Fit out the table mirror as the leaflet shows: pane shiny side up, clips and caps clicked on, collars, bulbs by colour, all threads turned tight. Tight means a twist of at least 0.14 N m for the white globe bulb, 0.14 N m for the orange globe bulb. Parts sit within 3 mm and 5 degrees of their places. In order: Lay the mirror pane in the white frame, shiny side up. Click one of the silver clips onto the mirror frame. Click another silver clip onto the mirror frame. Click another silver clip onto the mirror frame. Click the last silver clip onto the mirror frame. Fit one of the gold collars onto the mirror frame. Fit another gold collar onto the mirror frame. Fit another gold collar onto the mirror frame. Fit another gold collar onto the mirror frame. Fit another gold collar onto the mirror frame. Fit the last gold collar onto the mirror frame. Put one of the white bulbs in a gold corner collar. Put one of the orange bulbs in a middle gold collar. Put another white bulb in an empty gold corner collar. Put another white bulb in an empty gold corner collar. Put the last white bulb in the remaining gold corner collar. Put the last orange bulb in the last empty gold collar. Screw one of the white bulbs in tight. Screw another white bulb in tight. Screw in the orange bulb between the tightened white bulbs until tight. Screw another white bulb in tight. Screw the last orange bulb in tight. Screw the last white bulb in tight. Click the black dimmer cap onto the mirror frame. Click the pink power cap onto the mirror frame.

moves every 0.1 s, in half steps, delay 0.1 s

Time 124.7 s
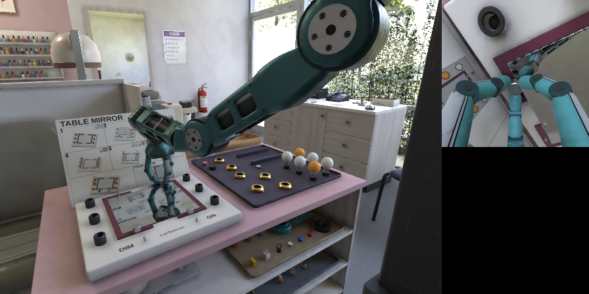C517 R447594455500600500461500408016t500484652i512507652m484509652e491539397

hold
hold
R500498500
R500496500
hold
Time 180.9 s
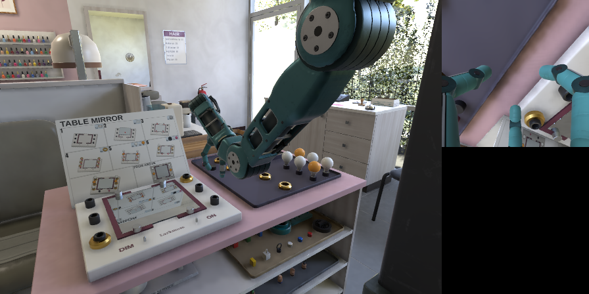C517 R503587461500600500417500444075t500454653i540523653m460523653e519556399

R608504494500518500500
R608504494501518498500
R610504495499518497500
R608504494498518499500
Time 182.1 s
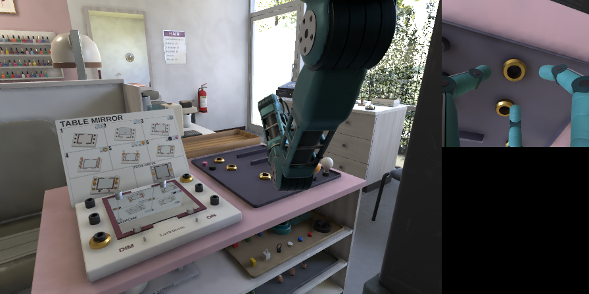C517 R555588458500600499404500470075t500454653i540523653m460523653e542563396

hold
R500504500t500503498i497498498m503498498
R499522502t500505495i495497495m505497495
R499542502i496498494
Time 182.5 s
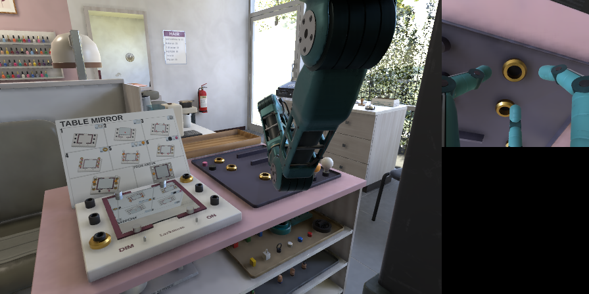C517 R555590458500600500404500470069t500457651i537521651m463521651e542563395

R499552502t500505493i496498493m504498493
R499550502t500505494i497498493m503498493
R500544500t500505493i496498494m503498494
R500538500t500504495i496498493m504498493
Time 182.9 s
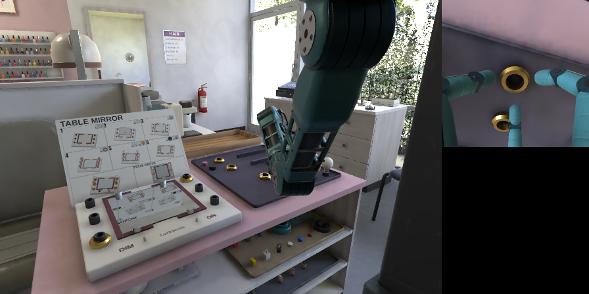C517 R555599459500600499404500470058t500463643i532518643m468519643e542565393

R500530500t500502497i496498494m504498494
R500522500t500501498i496498496m504498495
R500516500t500501498i496498499m504498498
R500510500t500503497i496498500m504498500
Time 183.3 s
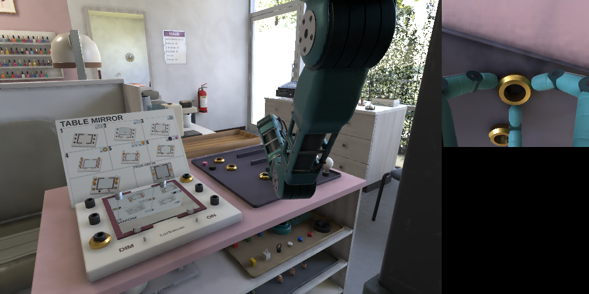C517 R555605459501600499404500470048t500466639i527515637m473516636e542566391

R500506500t500504498i499500500m504498500
Rt500504499m501500500
Rt500501501i497498499m502499499
Rt500502500i494496497m505497497
Rt500504499i491495496m508496496
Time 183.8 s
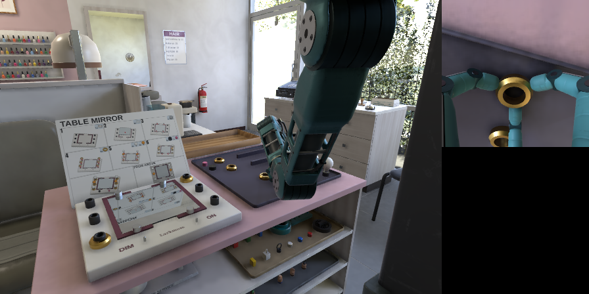C517 R555606459500600500404500470044t500468637i526515637m474515637e543566390

hold
hold
R497472498
R493444496499498502500
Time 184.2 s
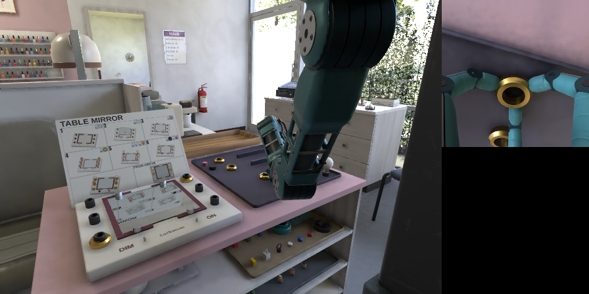C517 R555606459501600499404500470042t500468637i524514636m475514636e542566391

R477438491502486501500
R461454484500474500500
R446470477500466500500
R440478476500462500500
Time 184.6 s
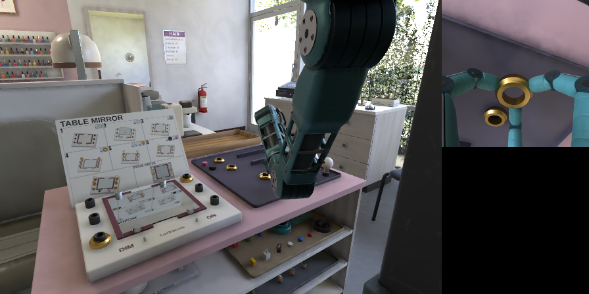C517 R551596457500600500408500462042t500468638i524514636m475514636e541566391

R437484472500460500500
R435484473500460500500
R433484472499460502500
R431484471497460501500
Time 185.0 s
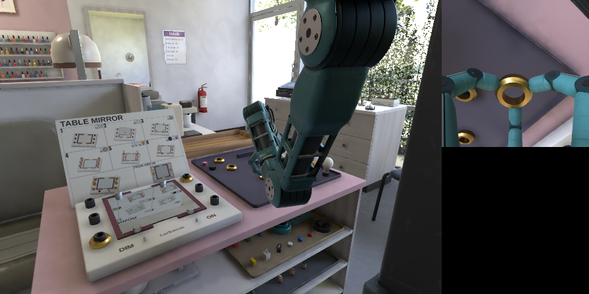C517 R537591451501600500424501435042t500468638i524514636m475514636e536568384

R431486471497460501500
R430486470499460502500
R425486470500460500500
R422486468500460500500
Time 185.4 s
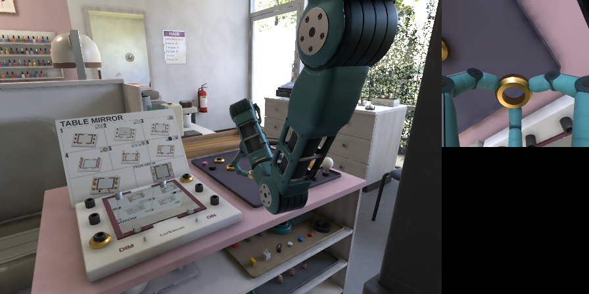C517 R522588445501600500445500416042t500468638i524514636m475514636e533569380

R420486467499460502500
R418486465499460502500
R413486462499460502500
R409488462499460502500
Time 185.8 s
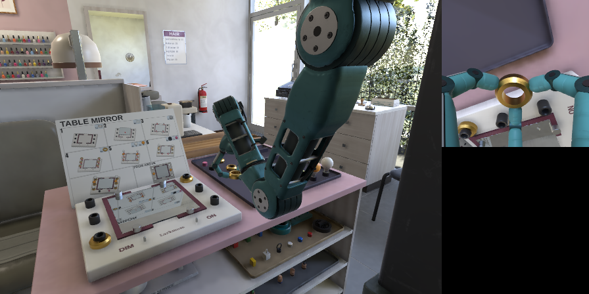C517 R505585438501600500471500404042t500468638i524514636m475514636e528569378

R402488458499460502500
R395488457500462500500
R392490455500464500500
R390492454499468502500t500505498i494496497m506496497
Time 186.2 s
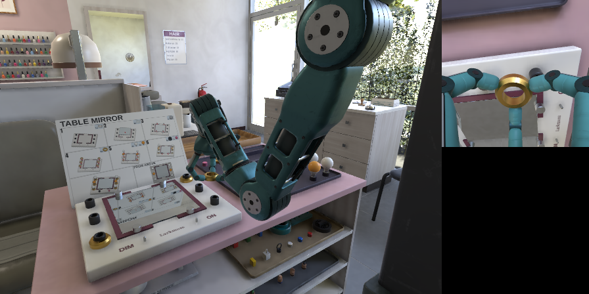C517 R485583429501600500499500400042t500468638i524514636m475514636e519567376

R390494454499472502500
R392494455499476502500
R392496455499480502500
R390498454501484503500
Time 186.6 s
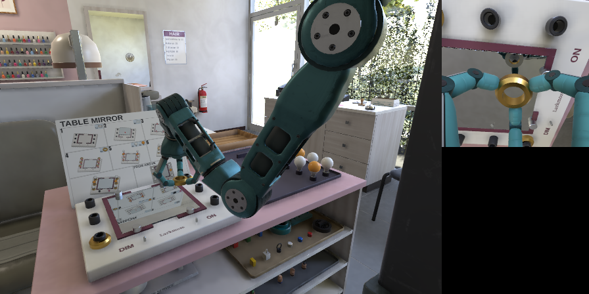C517 R463581420501600500518500402042t500468637i524514636m475514636e508563374

R390500454501488503500
R390502454499492502500
R392504455
R392506455
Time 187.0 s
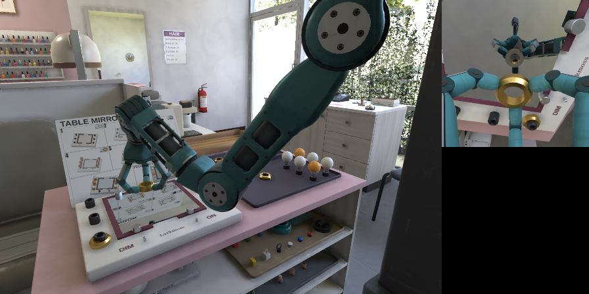C517 R443582411501600500525500403042t500468637i524514636m475514636e499558372

R392508455501504503500
R395508457501506503500
R414506465501508503500
R438504475
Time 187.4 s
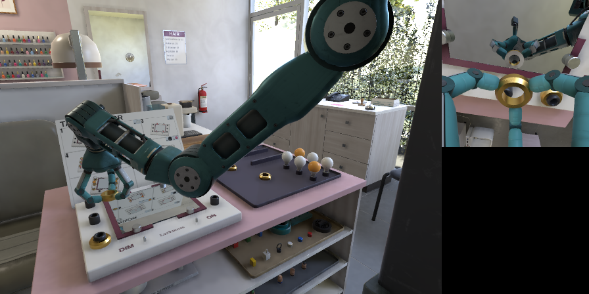C517 R421583402501600500524500403042t500468637i524514636m475514636e485547369

R469502486
hold
R502500501500502500500
hold
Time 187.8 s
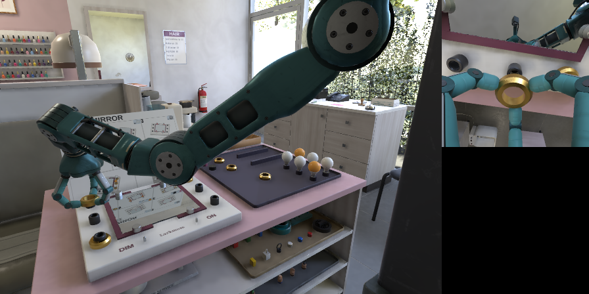C517 R412584398500600500522500402042t500468637i524514636m475514636e479541367

hold
hold
R500500500
R500508500
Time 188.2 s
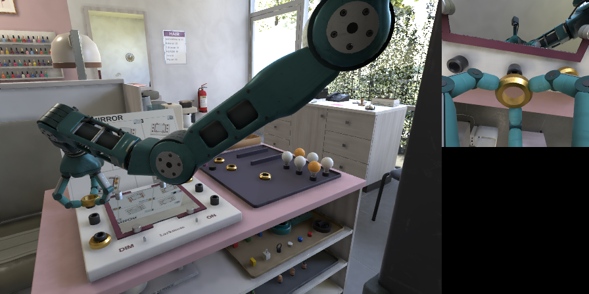C517 R412584398501600500521500402042t500468637i524514636m475514636e479541367

R500524500
R502538501
R502542501
R502538501
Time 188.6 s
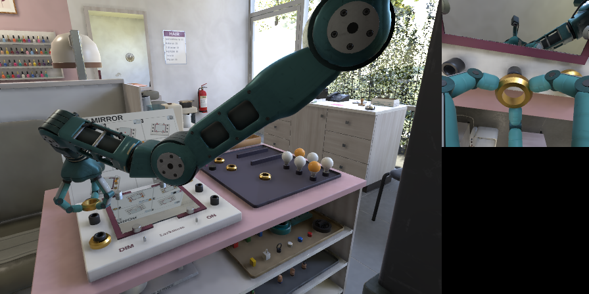C517 R413589398501600500521500402042t500468637i524514636m475514636e480542367

R500534500
R500528500
R500526500
R500522500
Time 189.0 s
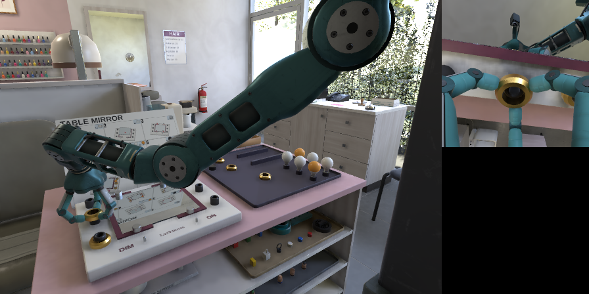C517 R412596399501600500521500402042t500468637i524514636m475514636e480543367

R500518500
R500512500
hold
hold
